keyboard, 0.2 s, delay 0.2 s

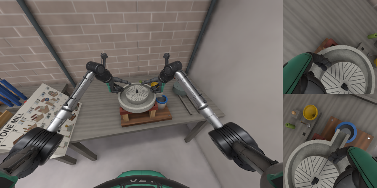R 43 387 462, -81 55 23, 59 75 31, 84, tips 15 -3 124, 24 96 126, 6 96 125, -10 40 66, -21 39 59. L -103 387 462, 81 54 22, 58 -75 -31, 83, tips 15 3 124, 23 -97 126, 6 -93 125, -10 -40 66, -22 -39 60. Base. Head 0 42. Camera 677, 0 70 71, 100 0 0

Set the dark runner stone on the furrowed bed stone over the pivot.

R> x1 L> x11 thumb 0 1 0 middle 1 4 -14
